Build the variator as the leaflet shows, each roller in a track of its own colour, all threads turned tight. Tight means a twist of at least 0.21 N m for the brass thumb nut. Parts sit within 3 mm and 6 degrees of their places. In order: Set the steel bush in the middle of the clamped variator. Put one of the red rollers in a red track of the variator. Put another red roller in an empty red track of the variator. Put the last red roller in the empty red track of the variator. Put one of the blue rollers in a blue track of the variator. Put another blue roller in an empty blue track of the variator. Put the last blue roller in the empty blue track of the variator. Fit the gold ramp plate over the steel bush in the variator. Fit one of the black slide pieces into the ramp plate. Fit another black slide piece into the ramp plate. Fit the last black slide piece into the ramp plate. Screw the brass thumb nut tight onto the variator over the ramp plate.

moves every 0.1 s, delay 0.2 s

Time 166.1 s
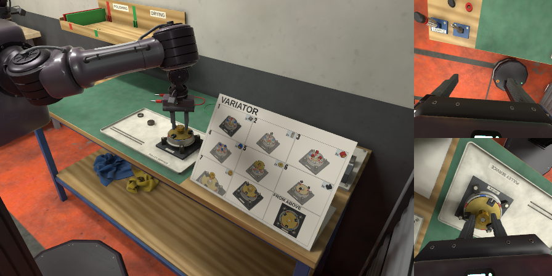C534 R473649479500600500400500494036e480554411 L299603545500600500586500449110e259519482

R500500498500442500500
R500499499501443500500
R500499499500443500500e499498503
R500499499500443500500
R500500499500443500500e500503503
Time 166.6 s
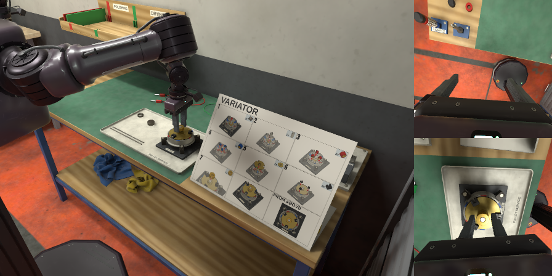C534 R473649479500600500459500409036e479549412 L299603545500600500586500449110e259519482

R500500499500442500500
R500500498500443500500e500501501
R500499499501443500500
R500499499500443500500
R500499499500443500500e500502502
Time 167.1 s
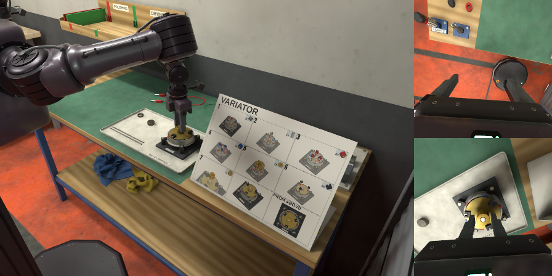C534 R473650479500600500562499422036e479549412 L299603545500600500586500449110e259519482

R500500499500443501500
R500500498500443501500e501504500
R500499499500442500500
R500500499500442500500
R500499500501443500500e500501501
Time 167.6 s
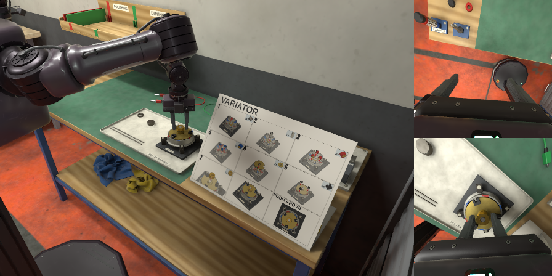C534 R473650479500600500598500519036e479549412 L299603545500600500586500449110e259519482

R499499499500443500500
R500500498500447500465
R500499499500467500500
hold
R500499499500498500500
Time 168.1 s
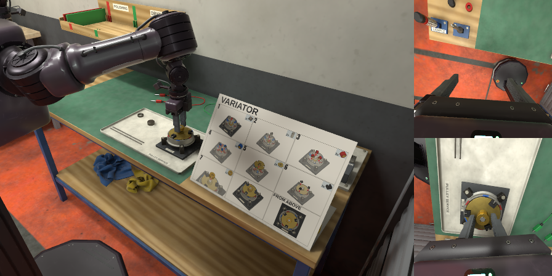C534 R473650479500600500535500594036e479548412 L299603545500600500586500449110e259519482

hold
hold
R500500499500505500500
R500500499500525500500
R500500499500546500500
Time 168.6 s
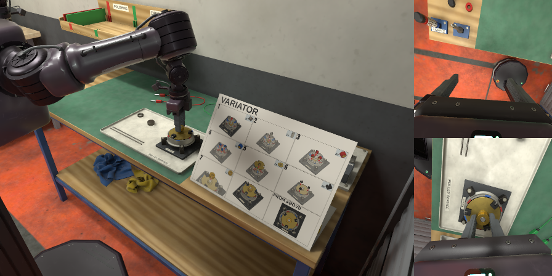C534 R473649479500600500532500595029e479548412 L299603545500600500586500449110e259519482

R500500499500555500500
R500500499500557500500
R500500499500557500500e501507501
R500500498500557500500
R500500498500557500500
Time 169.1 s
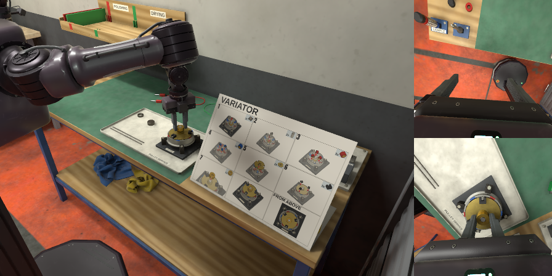C534 R473649479500600500594500534029e480552411 L299603545500600500586500449110e259519482

R500500498500557499500
R500500499500557499500e500505503
R500500499500558500500
R499500499500558500500e499499504
R499500499500557500500
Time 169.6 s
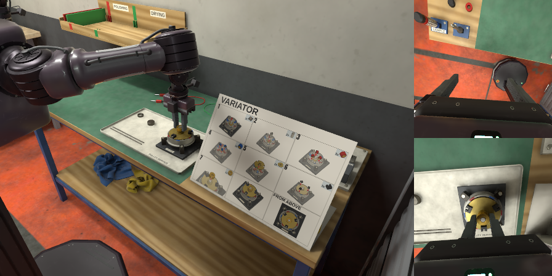C534 R473650479500600500574500433029e481556410 L299603545500600500586500449110e259519482

R499500499500557500500
R499500499499557500500e499500505
R499500499500557500500e499495503
R499500499500557500500
R499500499499557500500e500500502
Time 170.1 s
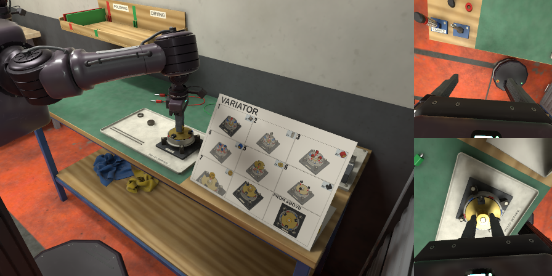C534 R473650479500600500474500403029e481557410 L299603545500600500586500449110e259519482

R499500499500557500500e499497503
R499500499500557500500
R499500499499558500500e500503503
R500500499500558500500e499499504
R500500499500557500500
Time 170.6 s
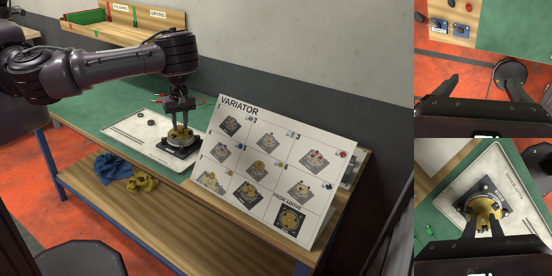C534 R473650479500600500402500478029e481557410 L299603545500600500586500449110e259519482

R500500499500557500500
R500500499500553500500e500505502
R500500499500533500500
R500500499500512500500
hold
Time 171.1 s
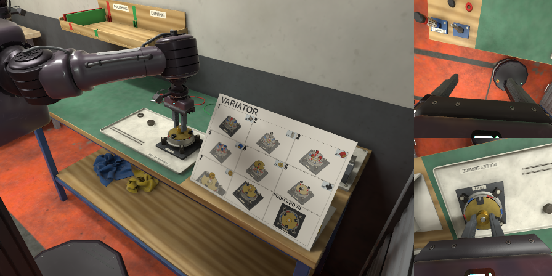C534 R473650479500600500430500571029e481558409 L299603545500600500586500449110e259519482

hold
R500500499500500500510
R500500499500500500507
hold
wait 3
R499499499500496500500
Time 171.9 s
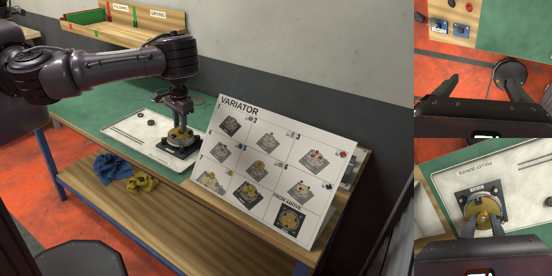C534 R473650479500600500433500575036e481558409 L299603545500600500586500449110e259519482

R499499499500476500500
R500499499500454500500
R500499499500445500500e499493503
R500499499500443500500
R500499499500442500500
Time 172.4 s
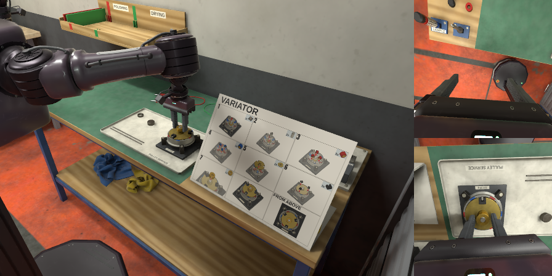C534 R473650479500600500411500546036e481558410 L299603545500600500586500449110e259519482

R500500498500443500500e498492504
R500499499500443501500
R500499499500443501500
R500500499501443500500e497491505
R499500499501443500500
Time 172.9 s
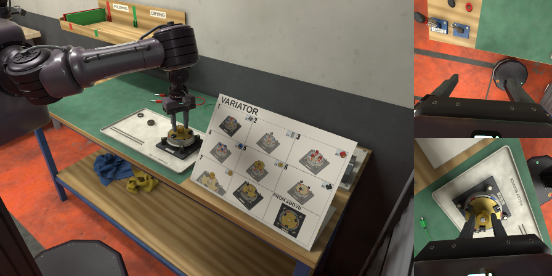C534 R473650479500600499418499443036e480553411 L299603545500600500586500449110e259519482

R500499499500442500500
R500499499500443500500e499498503
R500499498500443500500
R500499498500443500500
R500499499501443500500e500501501
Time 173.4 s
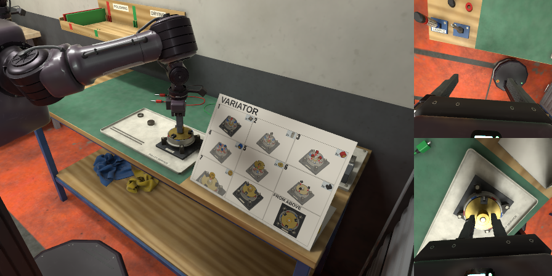C534 R473650479500600499513499401036e479550412 L299603545500600500586500449110e259519482

R500500499501443500500
R500500499500443500500e501505501
R500499500500442500500
R500500499500442500500
R500500499500443500500e500500501
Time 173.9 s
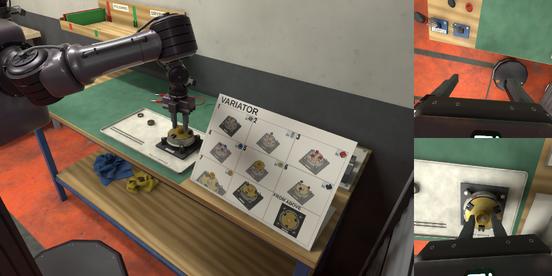C534 R473650479500600500594500465036e479550412 L299603545500600500586500449110e259519482

R500499499500443500500
R500499498500443500500e500502501
R500499499500443500500
R500500499500447501465
R499499500500467500500
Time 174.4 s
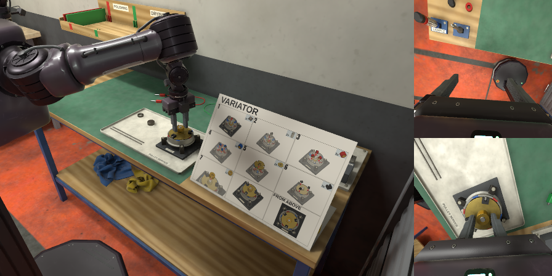C534 R473650479501600500574499568036e479550412 L299603545500600500586500449110e259519482

R499500498500489500500
R500499498500498500500
hold
hold
R500499499500505500500
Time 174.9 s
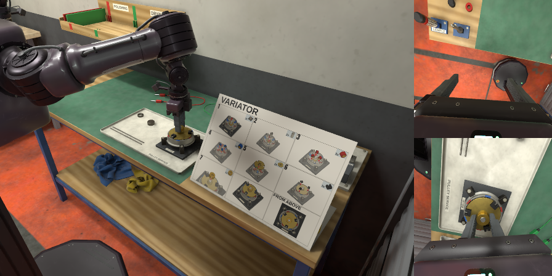C534 R473650479500600500531500595029e479548412 L299603545500600500586500449110e259519482

R500499499500525500500
R500499499500546500500
R500499499500555500500
R500499498500557500500e501506501
R500499498500557500500
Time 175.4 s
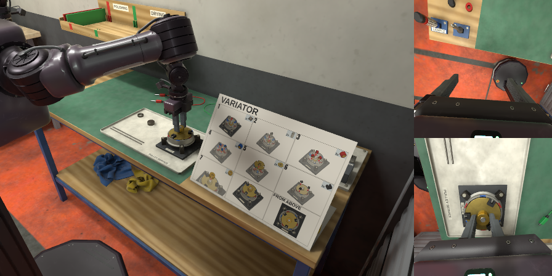C534 R473650479500600500563500578029e479550412 L299603545500600500586500449110e259519482

R500499498500557500500
R500499498500557500500
R500499498500557500500
R500499498500558500500e500506503
R499499498500558500500
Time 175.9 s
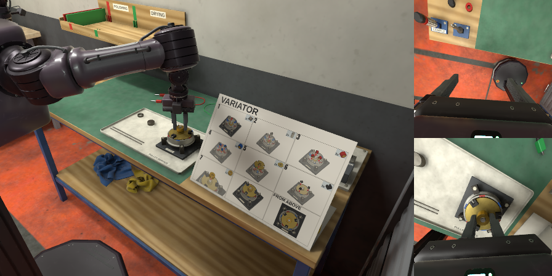C534 R473650479500600500598500481029e480555410 L299603545500600500586500449110e259519482

R499499498500557500500e499499504
R499499498500557500500
R499499498500557500500e499501504
R499499499499557500500e499496504
R499499499499557500500
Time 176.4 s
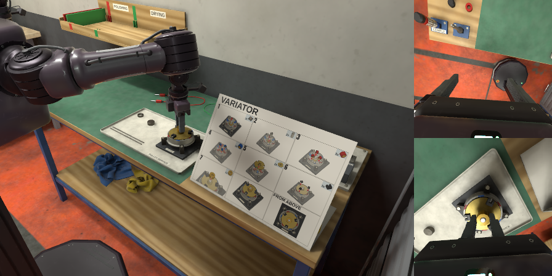C534 R473650479500600500528500404029e481557410 L299603545500600500586500449110e259519482

R499499499500557500500e500503502
R499499499500557500500e499499504
R499499499500557500500
R499499499500557500500e500504502
R499499499500558500500e499496503
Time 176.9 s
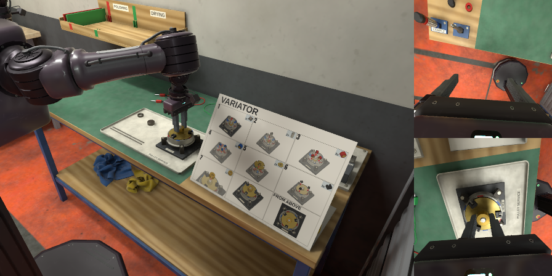C534 R473650479500600500428500431029e481557410 L299603545500600500586500449110e259519482

R499499499500558500500
R500499499500557500500e500503502
R500499499500557500500
R500499499500554500500
R500499499500533500500
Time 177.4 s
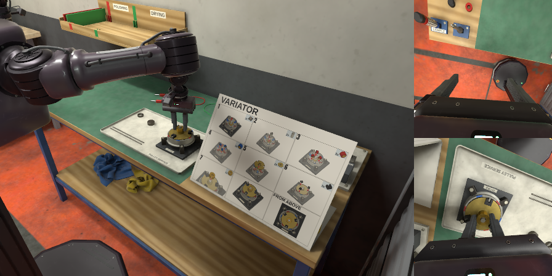C534 R473650479500600500405500532029e481557410 L299603545500600500586500449110e259519482

R500499499500511500500
R500499499500502500500
hold
R500499499500500500510
R500499499500500500507
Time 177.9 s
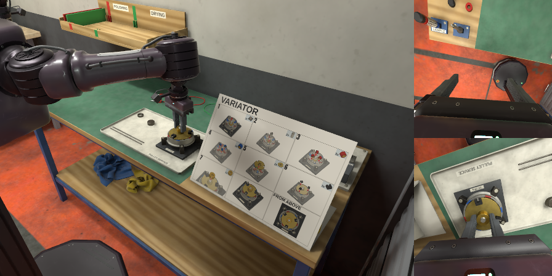C534 R473650479500600500433500575029e481560409 L299603545500600500586500449110e259519482

hold
hold
R500499499500496500500
R500500499500476500500e499494503
R499500499500455500500
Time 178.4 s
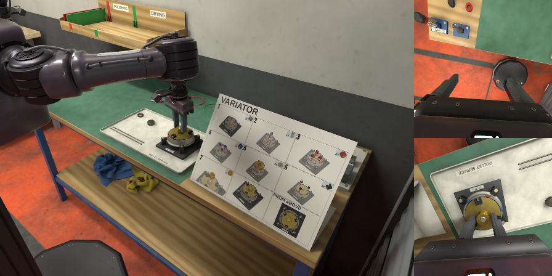C534 R473650479500600500433500574036e481560409 L299603545500600500586500449110e259519482

R499499499500446500500
R500499498500444500500
R500499499500444500500e498491505
R500500499500444500500
R500500499500444500500
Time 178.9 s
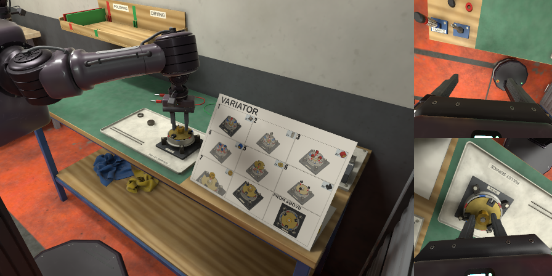C534 R473650479500600500400500495036e481557410 L299603545500600500586500449110e259519482

R499500499500443501500e498492504
R500499499500443500500
R500499499500444500500
R500499498500445500500e497491505
R500499499501444500500
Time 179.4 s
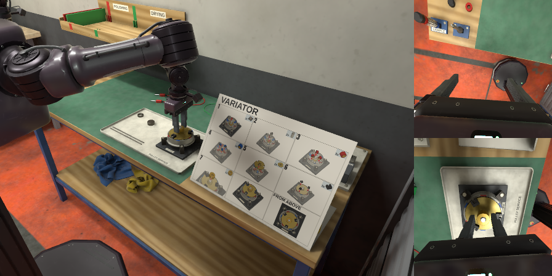C534 R473650479500600500457500410036e480552412 L299603545500600500586500449110e259519482

R500499499501444500500e499498502
R500499499500444500500
R500500498500444500500e500503502
R500499499500444500500
R500500499500444500500e500501502
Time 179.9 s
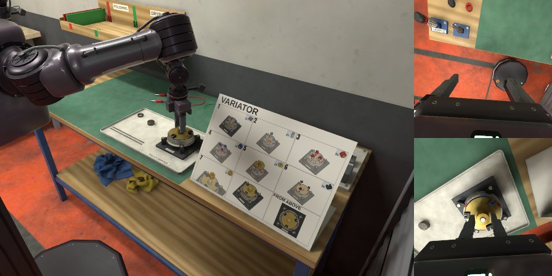C534 R473650479500600500558500419036e479549412 L299603545500600500586500449110e259519482

R500499500500443500500e500502503
R500500498500444500500
R500499499500444501500e500502501
R500499499500444501500
R500500499500448500465
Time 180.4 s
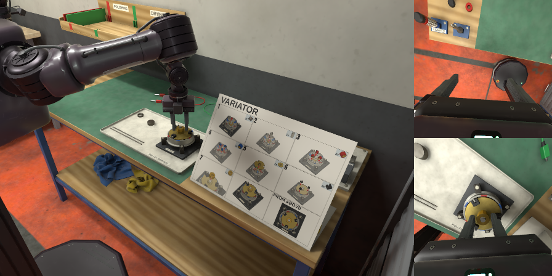C534 R473650479501600500599499512036e479549412 L299603545500600500586500449110e259519482

R500499499501467500500e500501501
R500499498500488500500
R500500498
hold
hold
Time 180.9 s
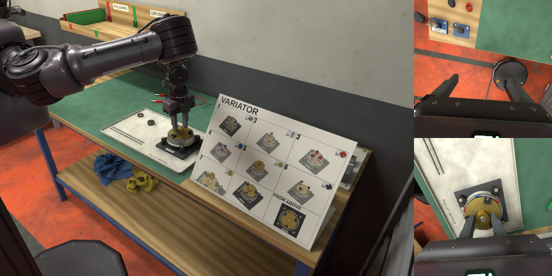C534 R473650479500600500574500567031e479550412 L299603545500600500586500449110e259519482

R499500499500504500500
R499500499500523500500
R499500499500543500500
R499500499500552500500
R500500499500554500500
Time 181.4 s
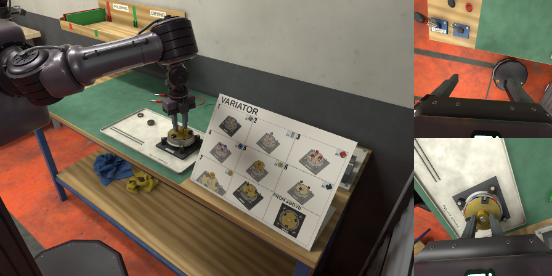C534 R473650479500600500588500548029e479550412 L299603545500600500586500449110e259519482

R500500499500554500500e501507501
R500500499500553500500
R500500499500553500500
R500500499500554499500
R500500499500554499500e500504502
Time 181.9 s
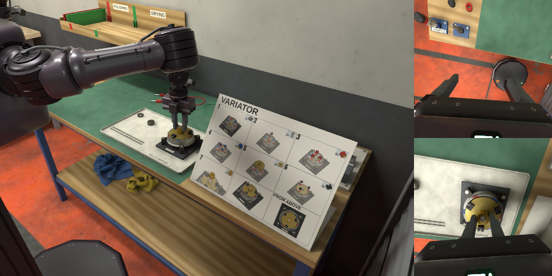C534 R473650479500600500587500451029e480555411 L299603545500600500586500449110e259519482

R500500499500553500500e499497503
R500500499500553500500
R500500499500554500500e500503502
R500500499500554500500e499499504
R500500499500553500500e499497503
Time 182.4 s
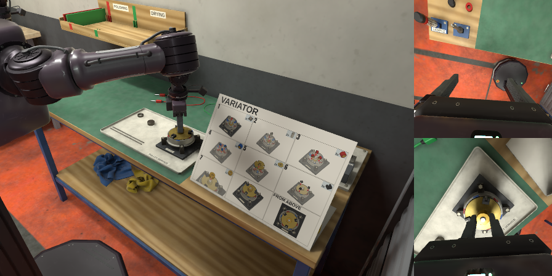C534 R473650479500600500503500400029e481557410 L299603545500600500586500449110e259519482

R500500499499553500500
R500500498499554500500e500503502
R500500498500554500500e499498503
R500500498500553500500
R500500498500553500500
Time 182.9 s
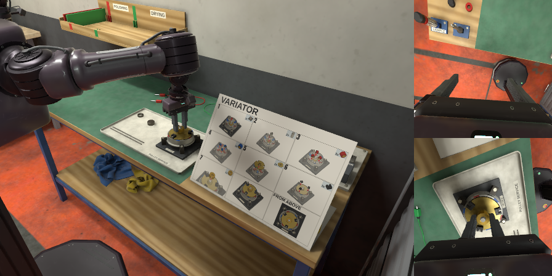C534 R473650479500600500416500445029e481557410 L299603545500600500586500449110e259519482

R500500498500554500500e499497503
R500500498500554500500
R499500498500550500500
R499500498500531500500
R500500499500512500500
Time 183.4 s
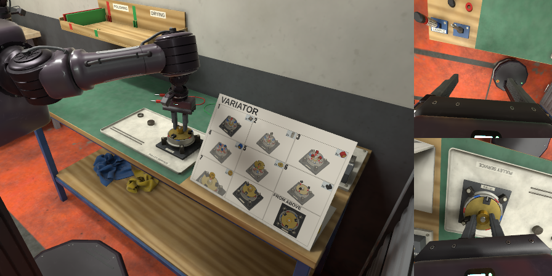C534 R473650479500600500409500541029e481557410 L299603545500600500586500449110e259519482

hold
hold
R500499499500501500510
R500499499500500500509
hold
hold
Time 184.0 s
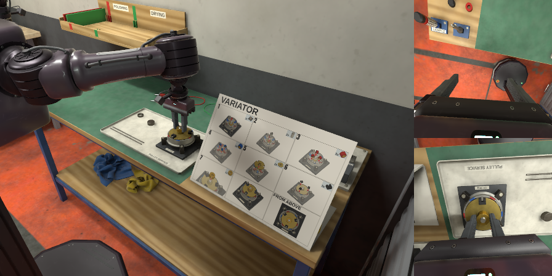C534 R473650479500600500418500557029e481558409 L299603545500600500586500449110e259519482

R500498499e499496503
R500492499e498490504
R499483499e498485501
R499468500e497478498
R500456499e495472497
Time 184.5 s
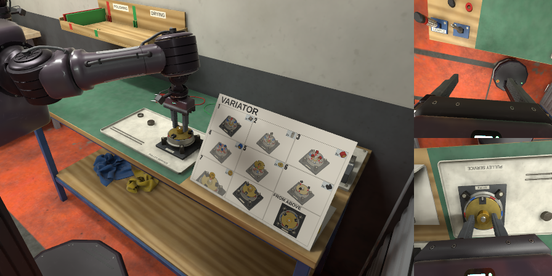C534 R473649479500600500418500557038e481556410 L299603545500600500586500449110e259519482

R500454498e493470498
R500459499e491470499
R500469499e492476501
R500480499e495486501
R500491499e497494502
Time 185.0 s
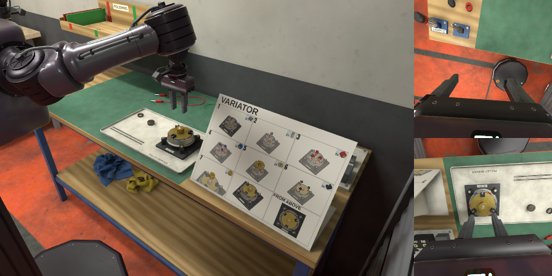C534 R473628479500600500418500557038e478542407 L299603545500600500586500449110e259519482

hold
hold
hold
hold
hold
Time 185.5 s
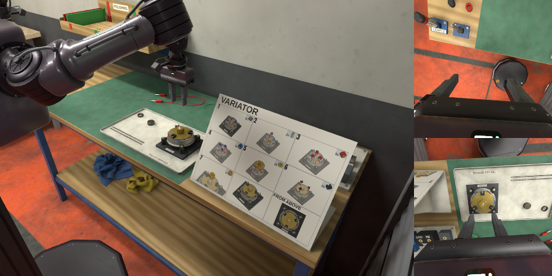C534 R473623479500600500418500557038e476538407 L299603545500600500586500449110e259519482

hold
hold
hold
hold
hold
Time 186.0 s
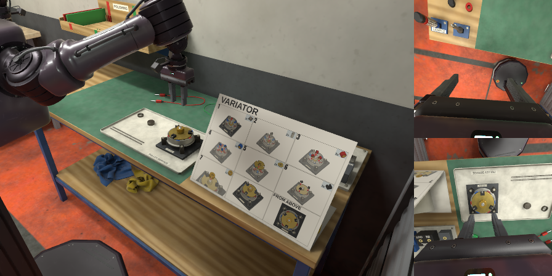C534 R473623479500600500418500557038e476538407 L299603545500600500586500449110e259519482

done
